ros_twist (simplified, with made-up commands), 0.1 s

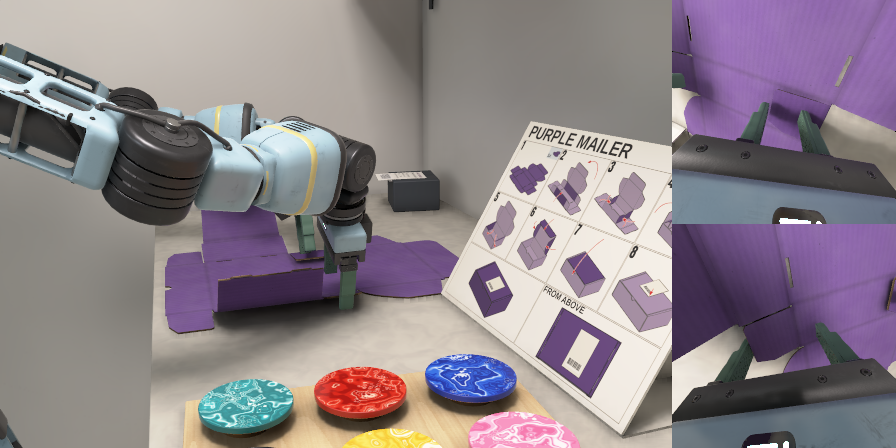R 572 -124 31, 3 28 -96, 9 96 28, 85. L 591 96 28, -4 -37 -93, 10 92 -37, 42. Base. Camera 242 -1061 397, 32 91 -26, 94 -34 -4

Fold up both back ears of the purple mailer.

right_twist: {linear: {x: 0.005, y: 0.047, z: 0.112}, angular: {x: 0.37, y: -0.01, z: 0.00}}
right_gripper: {position: 0.074}
left_twist: {linear: {x: 0.000, y: 0.000, z: 0.000}, angular: {x: 0.00, y: 0.00, z: 0.00}}
left_gripper: {position: 0.042}
cmd_vel: {linear: {x: 0.000, y: 0.000}, angular: {z: 0.00}}
